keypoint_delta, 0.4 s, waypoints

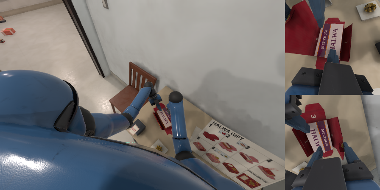R 236 715 326, 21 97 9, 89 -23 38, 69. L 145 784 367, 45 75 -49, -88 27 -39, 0. Base. Camera 866, 0 84 54, 100 0 0

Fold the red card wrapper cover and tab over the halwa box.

R481509467523495509482504492 L412509459522496513527487515 B500500500
